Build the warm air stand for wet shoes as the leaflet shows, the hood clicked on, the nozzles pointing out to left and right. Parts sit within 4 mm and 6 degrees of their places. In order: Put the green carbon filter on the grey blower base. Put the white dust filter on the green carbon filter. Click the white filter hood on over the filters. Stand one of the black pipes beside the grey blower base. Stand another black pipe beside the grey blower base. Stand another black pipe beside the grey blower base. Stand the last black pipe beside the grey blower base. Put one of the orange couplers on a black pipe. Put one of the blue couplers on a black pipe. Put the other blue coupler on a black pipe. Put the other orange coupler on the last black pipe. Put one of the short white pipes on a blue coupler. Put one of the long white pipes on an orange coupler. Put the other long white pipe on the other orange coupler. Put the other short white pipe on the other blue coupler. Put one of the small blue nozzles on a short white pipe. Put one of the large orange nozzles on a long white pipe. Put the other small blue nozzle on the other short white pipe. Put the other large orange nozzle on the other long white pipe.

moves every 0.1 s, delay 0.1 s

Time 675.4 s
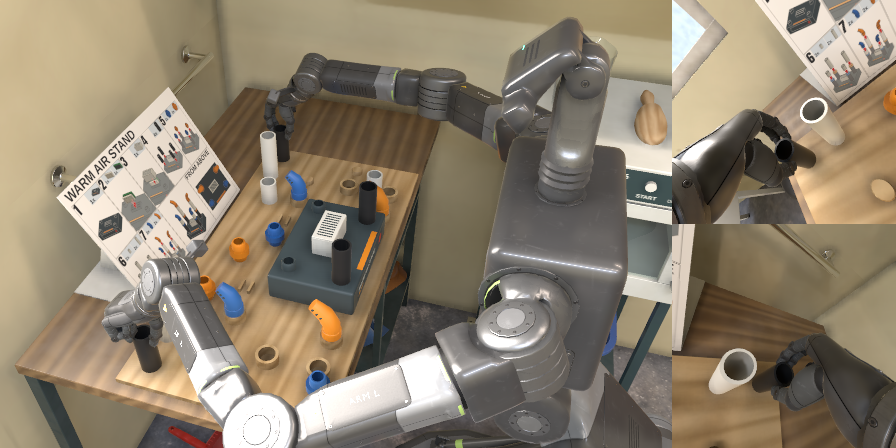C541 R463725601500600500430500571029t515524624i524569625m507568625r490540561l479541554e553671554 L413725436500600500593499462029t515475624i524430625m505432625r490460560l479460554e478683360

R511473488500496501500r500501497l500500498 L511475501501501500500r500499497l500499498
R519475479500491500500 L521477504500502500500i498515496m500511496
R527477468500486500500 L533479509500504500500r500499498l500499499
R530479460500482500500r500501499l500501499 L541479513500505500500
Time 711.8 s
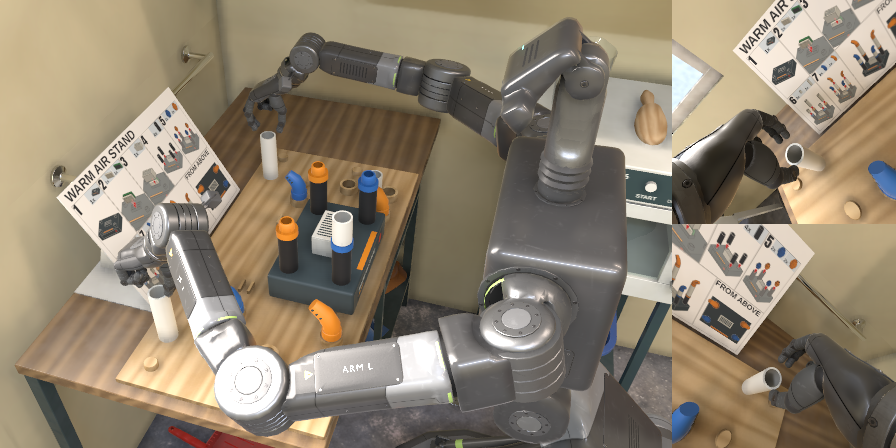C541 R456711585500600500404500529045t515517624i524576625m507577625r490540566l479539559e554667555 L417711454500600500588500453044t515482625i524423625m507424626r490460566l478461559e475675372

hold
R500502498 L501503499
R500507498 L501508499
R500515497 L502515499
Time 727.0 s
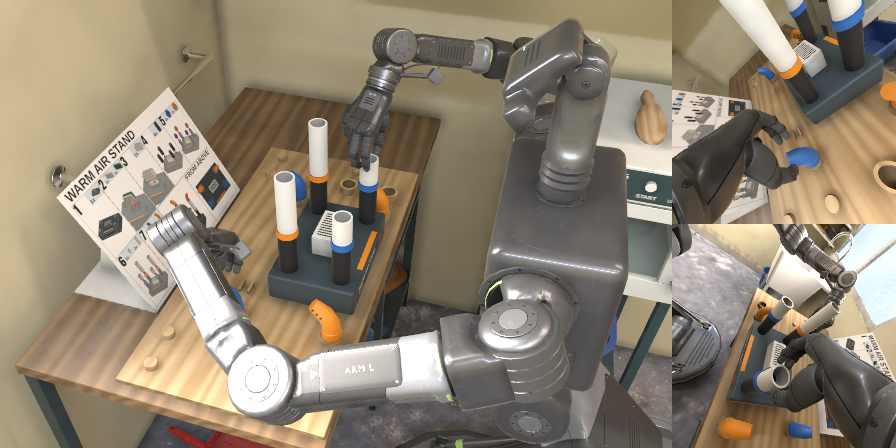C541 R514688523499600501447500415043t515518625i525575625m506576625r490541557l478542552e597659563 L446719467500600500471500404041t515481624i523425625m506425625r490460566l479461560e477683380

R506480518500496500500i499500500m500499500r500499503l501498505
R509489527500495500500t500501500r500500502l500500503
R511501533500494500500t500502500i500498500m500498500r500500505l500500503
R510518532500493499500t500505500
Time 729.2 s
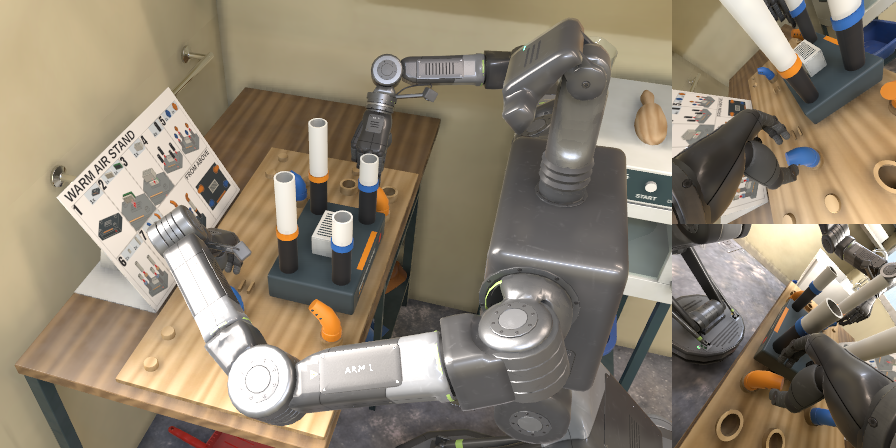C541 R520716544500600500470500405042t515518624i524575625m506576625r490540566l479539559e600662562 L446720467500600500471500404041t515481624i523425625m506425625r490460566l479461560e477683380

R500517498 L500516500
R501519498 L501518499
R500517499t500503500i500497500m500497500 L501516499t500498500i500502500m500503500
R501512499t500509500i500492500m500492500 L501511498t500493500i500508500m500509500
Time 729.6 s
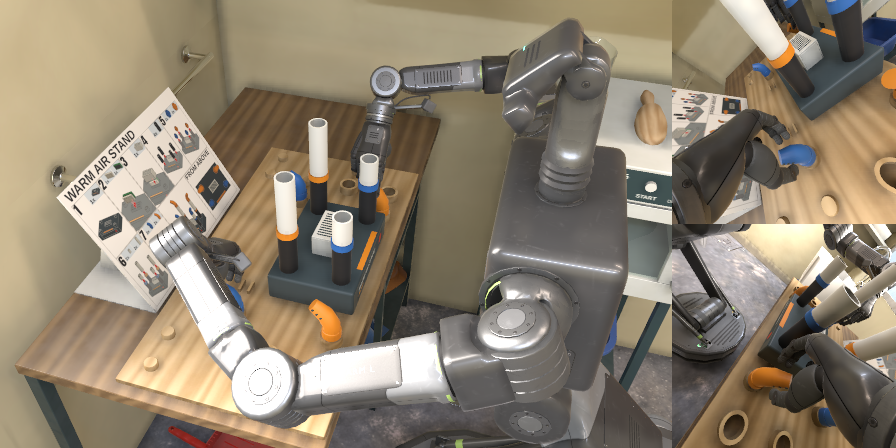C541 R520724544500600500470500405042t515518624i524575625m506575625r490540566l479539559e599664562 L446726467500600500470500405041t515481624i523425625m506425625r490460566l479461560e478686381

R500506499t500512500i500488500m500488500 L500505499500500500500t500489500i500511500m500512500
Rt500511500i500489500m500489500 L500501499t500490500i500512500m500511500
Rt501508498i499496499m500498499r500500499 L501500499t500501500i500501500m500501499
R501500499t502523492i498491496m500493496r500500497l500500498 Lt501486496i499505498m500506496r500500499l500500499
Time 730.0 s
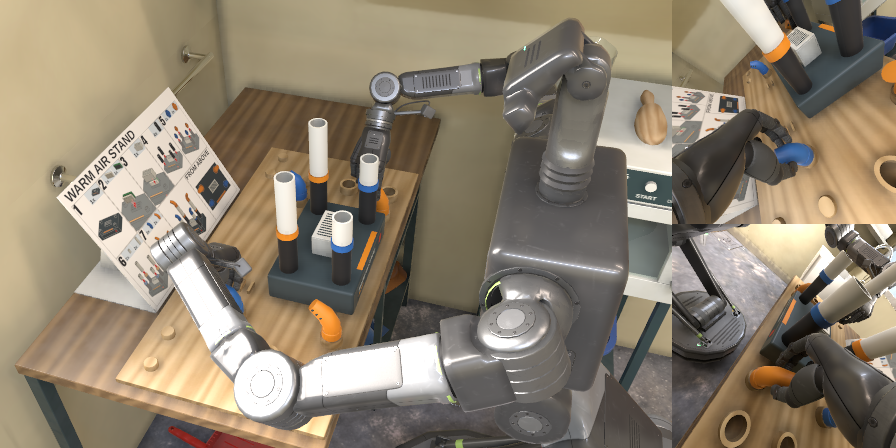C541 R520726544500600500470500405027t515525625i524567626m506566626r490540566l479539559e599665562 L446728467500600500470500405028t515477625i524434626m506434627r490460566l479461560e479687381

R501500499500499500500t504536484i497484493m500487492l501500497 Lt503471490i498511496m499512494r500500497l500500497
Ri498482494m500485493r500500497 Lt504462484i498517494m499517492
Rt504535485i498479493m499482493r500500497l501501498 Lt504464485r500500497l501500497
Ri497478493l501500498 Lt504464485i497519493m500519492r500500497
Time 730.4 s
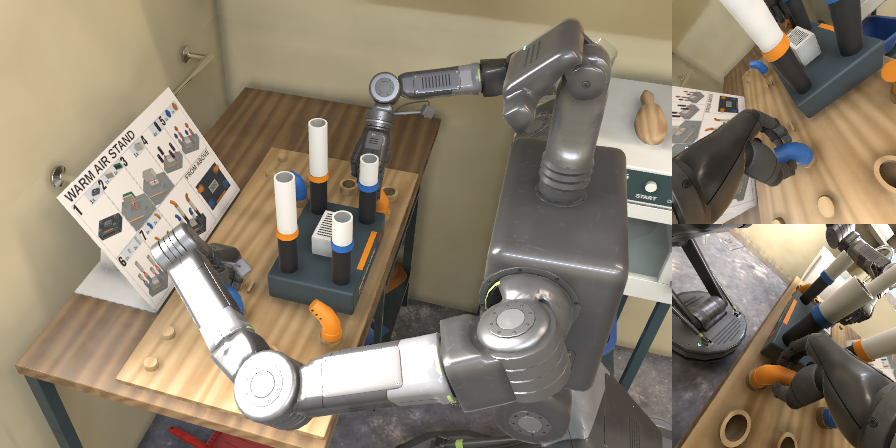C541 R520726544500600500471500404024t515529624i524568625m507567625r491540562l479539556e599665562 L446729467500600500470500405025t515474624i524433625m506434625r490460563l479461557e479687381

Rr500500497l500500498 Lr500500497l501499498
Rl500500498 Lr500500497l500499498
R501500499r499500497l500500498
R501500499501501500500 Li498518494r500499497l500500498
R501497499i498479493r500501498l500501498 L500497499
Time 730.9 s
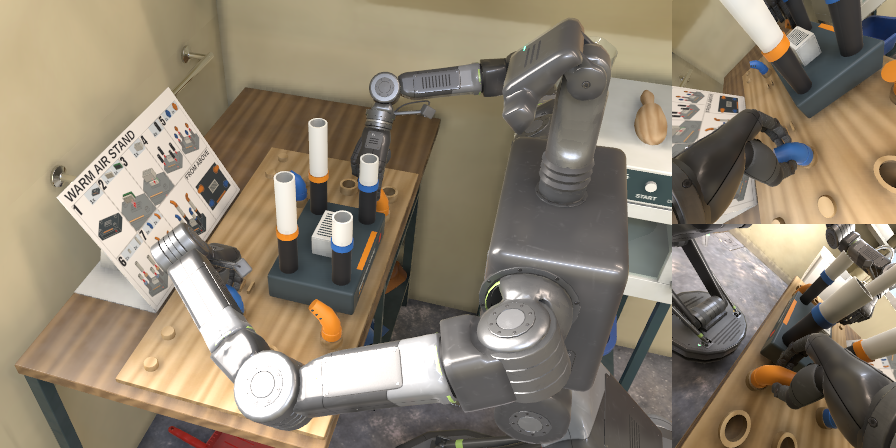C541 R520726544500600500471500404024t515528624i523568625m505566625r490540559l479540553e599665562 L446729467500600500470500405025t515474624i523434625m507434625r491460559l479460554e479687381

R501493499 L500493499
R500485500 L501484499500499500500r499499499l500499499
R499475500500502501500r499501499l500501499 L501473499500498500500
R497469500500507501500 L502465498500494500500
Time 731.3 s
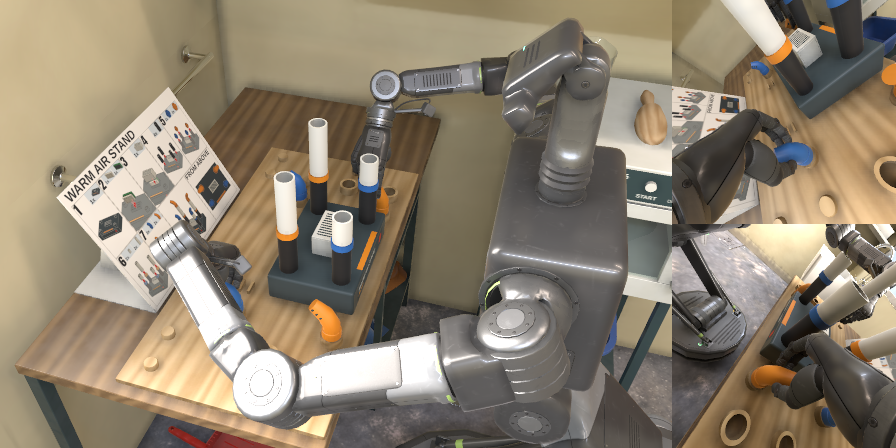C541 R520724544500600500470501405024t515528624i524567625m506566625r490541557l479541552e599664562 L446726467500600500470500405025t516474624i524434625m507434625r490459557l479460552e478686381

R495469501499513500500 L504463497500488500500r500499499l500499499e495485488
R493471503499517500500r500502499 L507464496500483500500
R492473503500519500500 L509465495500481500500
R492474503500520500500 L512467494500480500500
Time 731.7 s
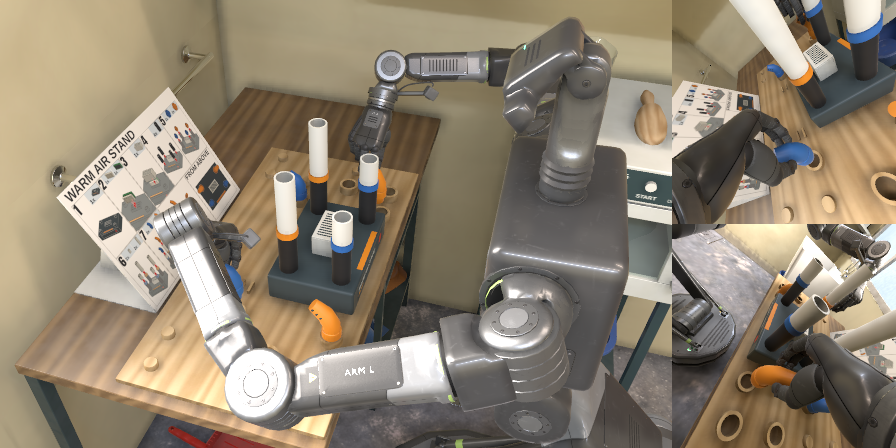C541 R518712545500600500455499411024t515528624i524567625m506566625r490542556l478542551e602660562 L447712466500600500485500401025t516474624i524434625m507434625r490458556l478458551e476681376

R492473503499520500500 L514467494501480500500
R491473502499520500500 L516468494501480500500
R491474502500520500500 L518470494500480499500
R491473502500520500500 L520471493500480499500
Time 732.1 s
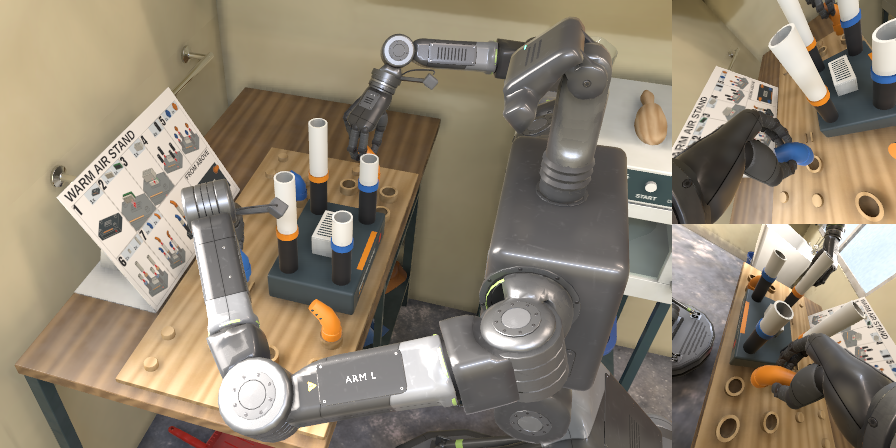C541 R514702546500600499432499426024t515528624i524567625m506566625r490543555l478542551e605658561 L453699464500600500512500401025t516474624i524434625m507434625r490458556l478458551e475677370

R491474502500519500500 L522472494500480500500
R491473501499519500500 L524473495500480500500
R491474500499520500500 L526475496500480499500
R491474500500520500500 L527477497500480499500
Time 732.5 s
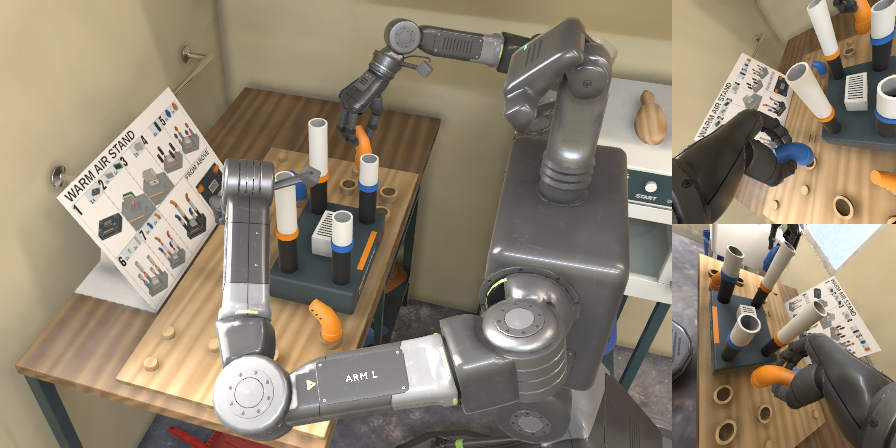C541 R510692548500600498415499448024t515528624i524567625m506566625r490543555l478542551e605657561 L461688462500600500540500408025t516474624i524434625m507434625r490458556l478458551e474672368

R491474500500520500500 L527477498500480500500
R491473499500520500500 L528478500500480500500
R491473498500520500500 L530480503500480500500e498478525
R491473497499519500500 L530482505499480500500e499470528
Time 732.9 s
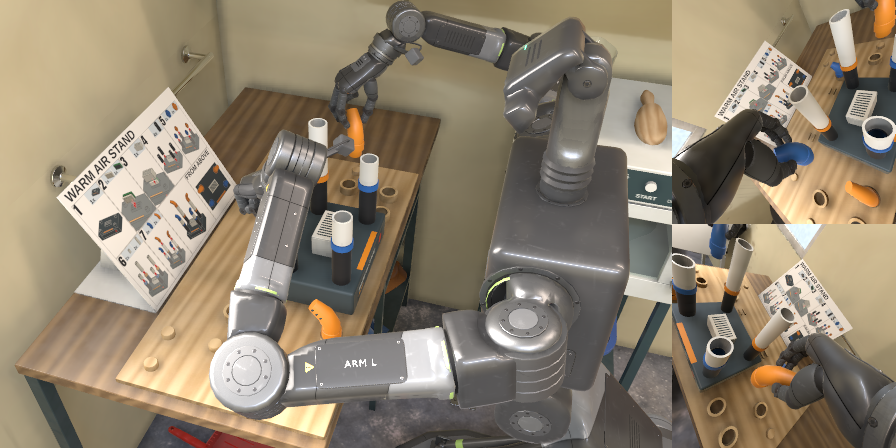C541 R507682548500600498403499474024t515528624i524567625m506566625r490543555l478542551e603657562 L472679462500600501564501423025t516474624i524434625m507434625r490458556l478458551e473666373

R491474497499519500500 L530483507499480499500e500462527
R491474496500520500500e479499503 L530485509500480499500e503456527
R491474496500520500500e477497502 L530486511500480500500e507453530
R490473495500519500500e474496502 L530488513500480500500e512452532
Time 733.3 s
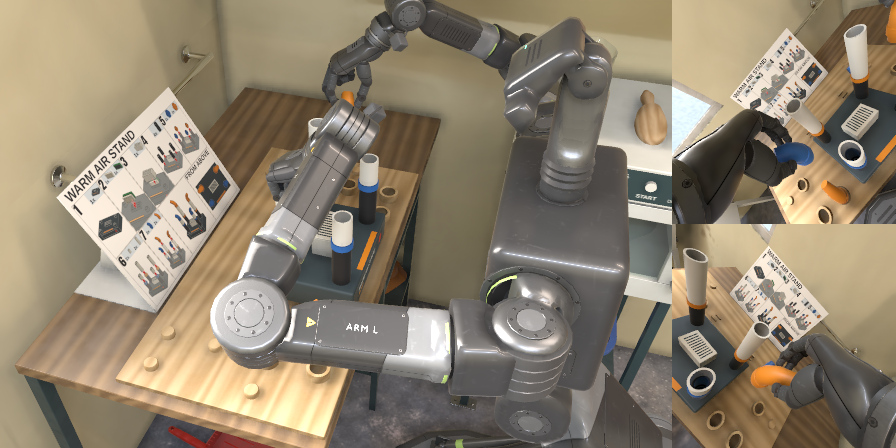C541 R503671547499600497400499501024t515528624i524567625m506566625r490543555l478542551e596657563 L484673465501600501583500444025t516474624i524434625m507434625r490458556l478458551e473652383

R490473494499519499500 L530490516500481500500
R489469491500515499500 L527493516500484500500e518460532
R486462488500508500500 L523497515500490500500e518463524
R484460483500503500500 L515500510e514472514
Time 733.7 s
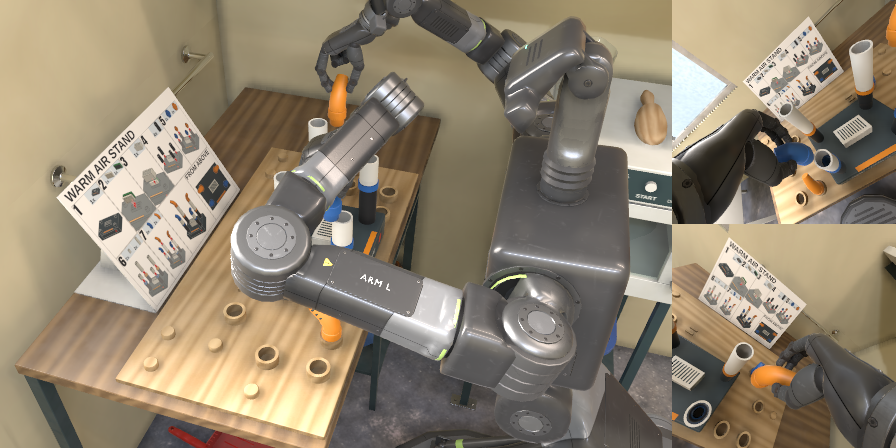C541 R499660545499600496404500527024t515528624i524567625m506566625r490543555l478542551e584656563 L496669472500600500594500467025t516474624i524434625m507434625r490458556l478458551e478635397

R483462479 L508504504500499499500e507488507
R484472478 L502503500e503493501
R488488479
R492503484
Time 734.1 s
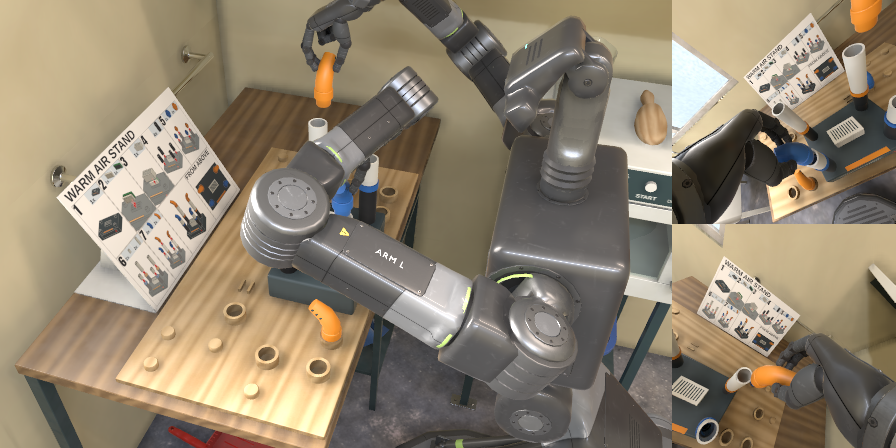C541 R492646538499600496404500529024t515528624i524567625m506566625r490543555l478542551e567650560 L500671475501600500596499471025t516474624i524434625m507434625r490458556l478458551e482627400

R497514490
R499517495
R501512498
R500506498
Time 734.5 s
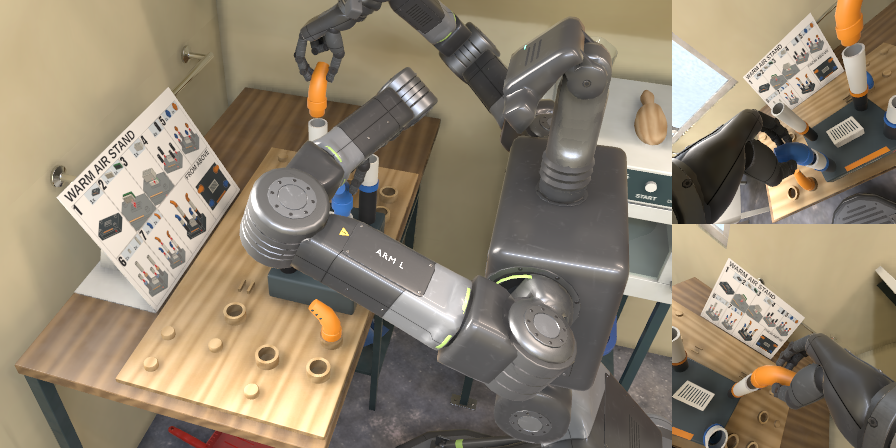C541 R490650534499600496404500529024t515528624i524567625m506566625r490543555l478542551e565651560 L500671475501600500596499471025t516474624i524434625m507434625r490458556l478458551e482627400

hold
hold
hold
hold
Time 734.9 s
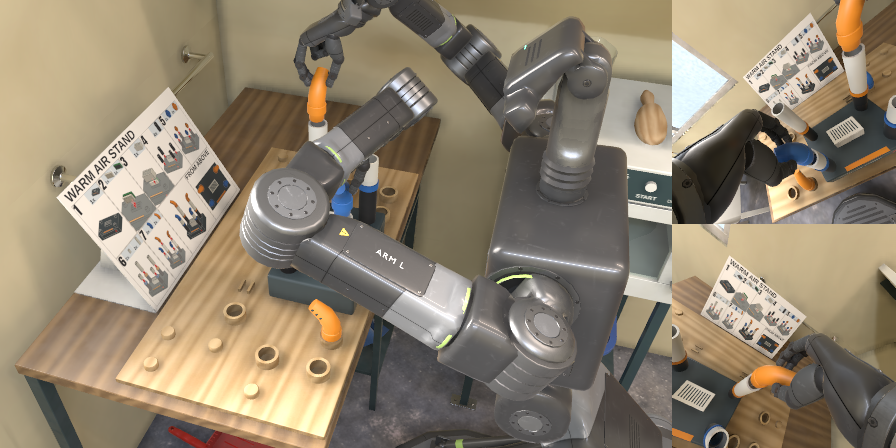C541 R489652534499600496404500529024t515528624i524567625m506566625r490543555l478542551e566652560 L500671475501600500596499471025t516474624i524434625m507434625r490458556l478458551e482627400

hold
R501500498501498500500 L500501499501500501500e502497501
R501502498501497499500 L500503498501499502500e503493500
R501504498 L500505498e503492499
R501504499500499500500 L501505499e503493500
R501505499 L501505499e502494499
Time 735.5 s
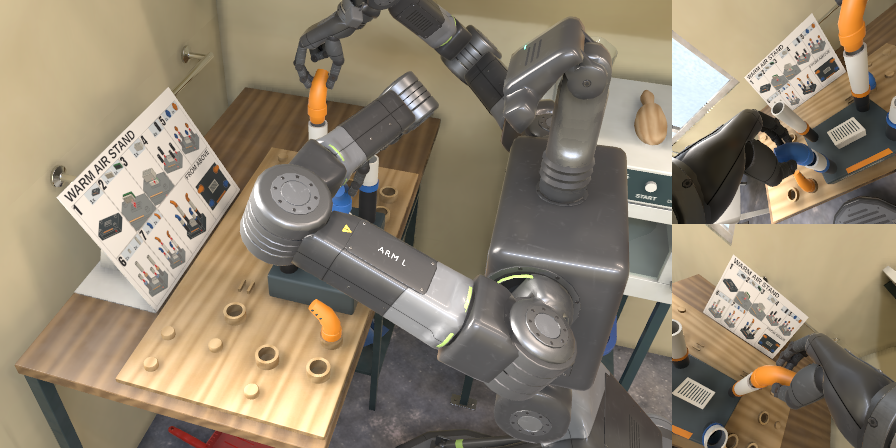C541 R489653534500600497404501527024t515528624i524567625m506566625r490543555l478542551e566653560 L500672475499600501596501472025t516474624i524434625m507434625r490458556l478458551e483625400

R500504499 L501504499e503492499
R500505499 L501506498t505464485m499518493r500499500e503493499
R500505498 L501508498e503495501
R500498499 L500499499500500500500e499501500
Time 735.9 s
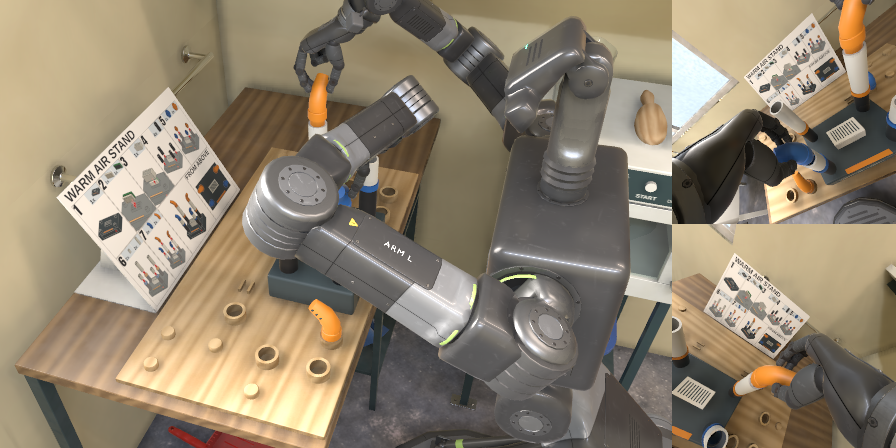C541 R489656534499600497403500526024t515528624i524567625m506566625r490543555l478542551e568654560 L500673475498600501596502472025t516474624i524434625m507434625r490458556l478458551e484621399

hold
hold
L500500498
hold
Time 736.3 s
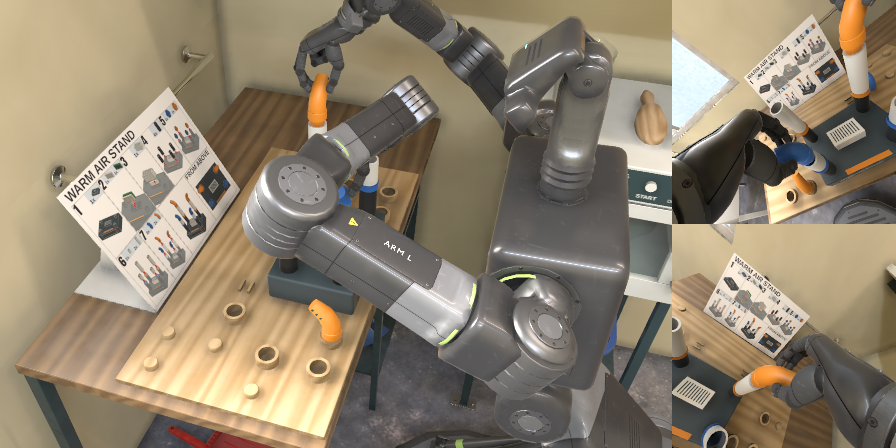C541 R489656534499600497403500526024t515528624i524567625m506566625r490543555l478542551e568654560 L500673476498600502596502472025t516474624i524434625m507434625r490457556l478458551e484621399

hold
hold
hold
R501501498 L501497498
R501503498 L501494498499501499500
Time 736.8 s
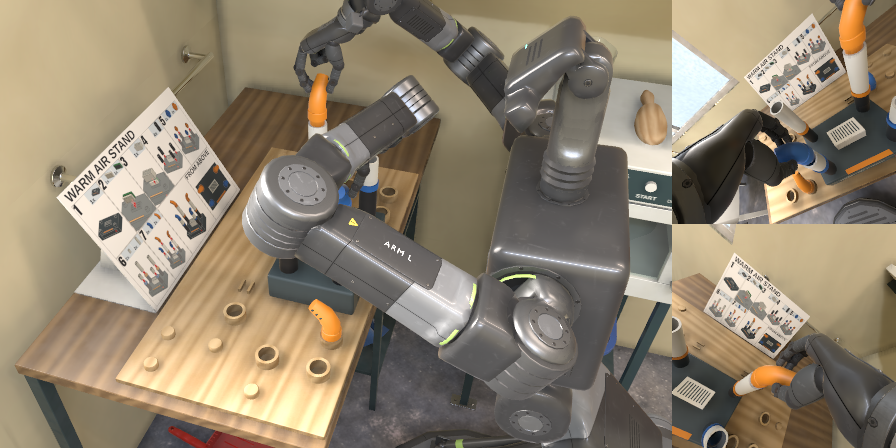C541 R489655534499600497403500526024t515528624i524567625m506566625r490543555l478542551e568654560 L500673475498600501596502472025t517474624i524434625m507434625r490457556l478458551e484621399

R501505499 L500492499499503499500
R501504499 L499493499499504500500
R501504498 L499496499499503500500
R500504498
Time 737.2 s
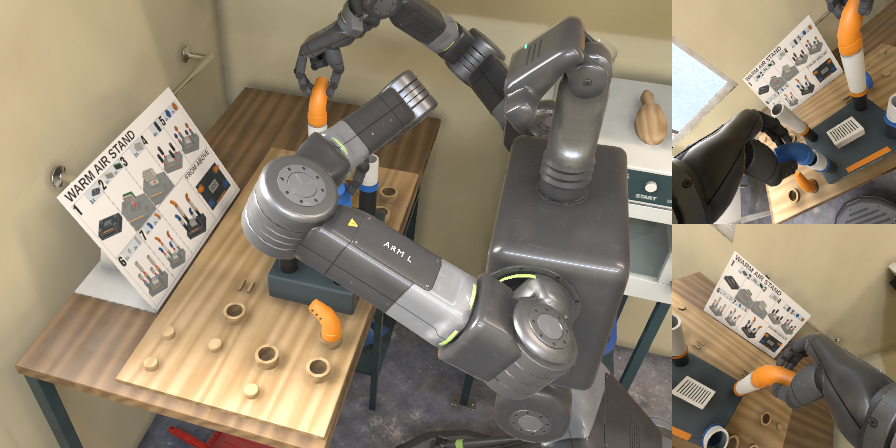C541 R489657534499600497403500526024t515528624i524567625m506566625r490543555l478542551e569654561 L500671475499600500595501469025t517474624i524434625m507434625r490457556l478458551e484621398

R500503499
hold
hold
hold
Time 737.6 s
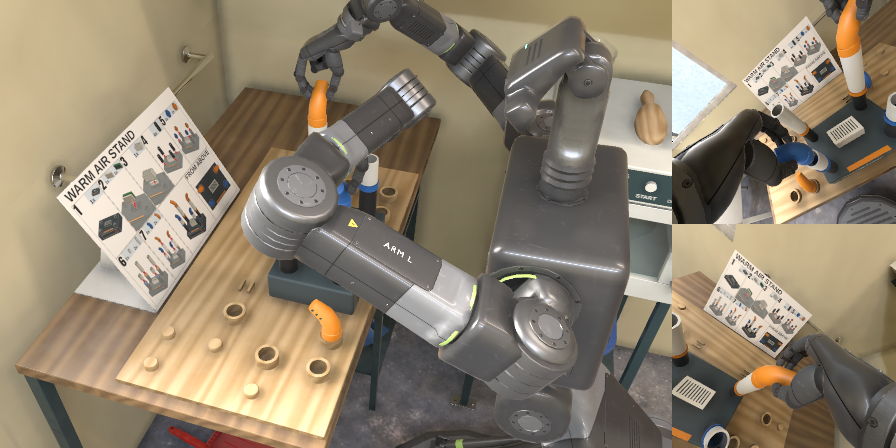C541 R489659534499600497403500526024t515528624i524567625m506566625r490543555l478542551e569655561 L499671475499600499595500467025t517474624i524434625m507434625r490457556l478458551e484621398

L501500498501500500500
L503502498501501500500
L503504498501501500500
L502505499
L501505499t503463485
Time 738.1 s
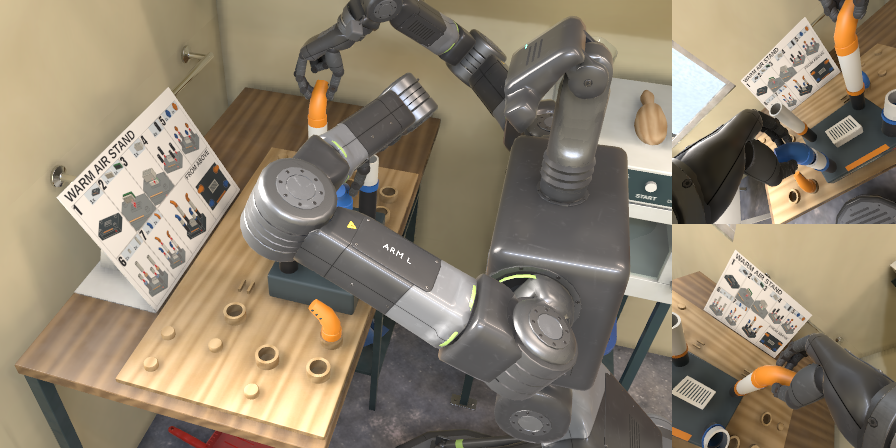C541 R489659534499600497403500526024t515528624i524567625m506566625r490543555l478542551e569655561 L500672475499600500594501467025t517474624i524434625m507434625r490457556l478458551e484622398

L501505499
L500505498
L500505498
L500505499
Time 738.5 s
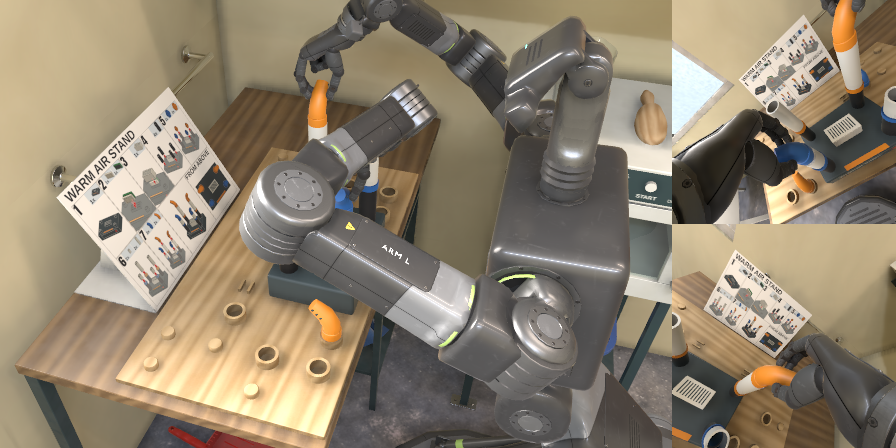C541 R489659534499600497403500526024t515528624i524567625m506566625r490543555l478542551e569655561 L500675475499600500594501467025t516474624i524434625m507434625r490457556l478458551e483623398

Rt505535484i496478492 L501505499
L501505499
L500505499
L500504499
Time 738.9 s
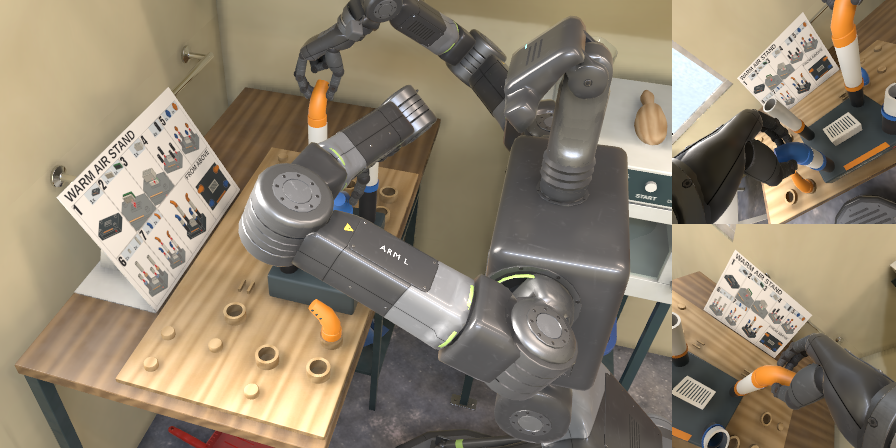C541 R489659534499600497403500526024t516528624i522568625m505565625r490543555l478542551e569655561 L500677475499600500594501467025t516474624i524434625m507434625r490457556l478458551e483624398

hold
L501502498
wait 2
R500499499t502531488i499482494m500487494 L500501498t502468488i498516495m499515494
Rt501513497i500492498m500494498 L500500498t501486496i499507498m499507498
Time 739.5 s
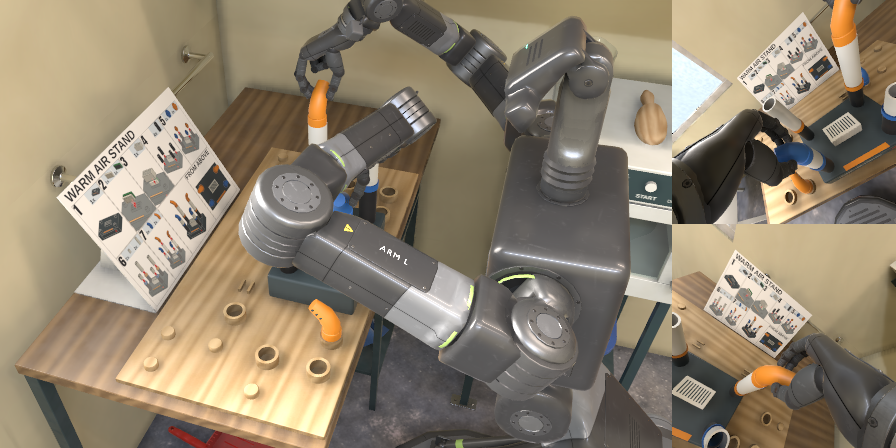C541 R489659534499600497403500526024t516528624i522568625m505565625r490543555l478542551e569655561 L500677475499600501594501467025t516474624i524434625m507434625r490457556l478458551e483624399

R500498498t500499500i499500500m500501500 Lt500501500i500499500m500499500
Ri499501500 L501499499t500501500
R501494499t500499500i499502500m500502500 L501495499t500501500i500498500m501498500
R501489499t500499500i500502500m500502500 L501490498t500501500i500498500m500498500
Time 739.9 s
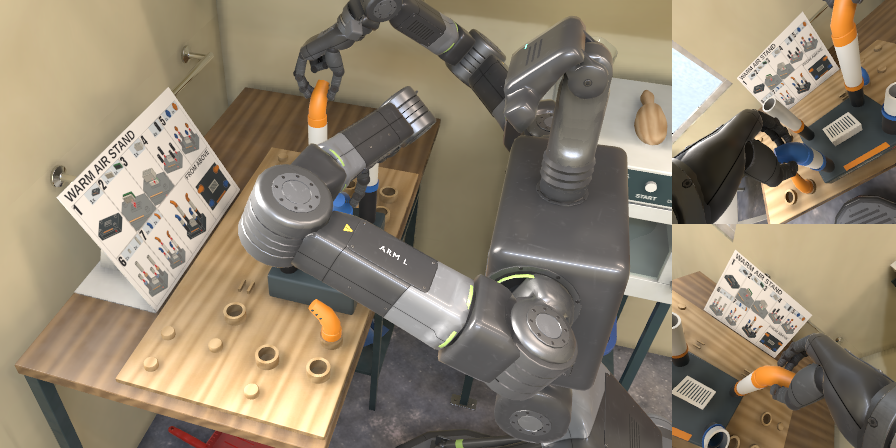C541 R489659534500600497403500526028t516525624i522569625m505567625r490543555l478542551e569655561 L500677475500600500594501467029t516477624i524432625m507432626r490457556l478458551e483624399

R501480498t500496500i500504500m500504500 L500480498t500504500i500496500m500496500
R500476497t500493500i501507500m500507500r500499502l500499501 L500472497500501500500t500507500i499493500m500493500r500502504l500501501
R495477497500499500500t499494500i501505500m501506500r500498506l500498505 L498471491500507500500t499505500i499495500m500494500r500501504l501502505
R489485496500497500500t499497500i501501500m501504500r500498504l500499504 L496477484500513500500t499502500r500502507l500502504
